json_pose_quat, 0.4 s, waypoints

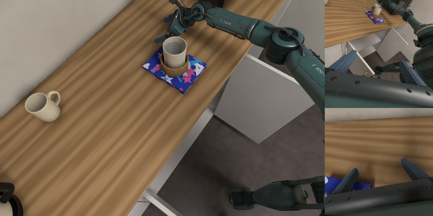R 433 -838 951, 67 -35 -65, -45 -89 2, 110. L 439 92 1197, -19 -84 -51, -97 9 21, 110. Camera 485 -162 1625, -1 -42 -91, -99 13 -5
{"right": {"position": [0.433, -0.838, 0.951], "rotation": [0.106, 0.885, -0.205, 0.404], "gripper": 0.110}, "left": {"position": [0.439, 0.092, 1.197], "rotation": [0.420, 0.624, -0.606, 0.259], "gripper": 0.110}}

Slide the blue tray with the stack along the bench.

{"right": {"position": [0.441, -0.837, 0.925], "rotation": [0.106, 0.888, -0.206, 0.397]}, "left": {"position": [0.439, 0.092, 1.196]}}
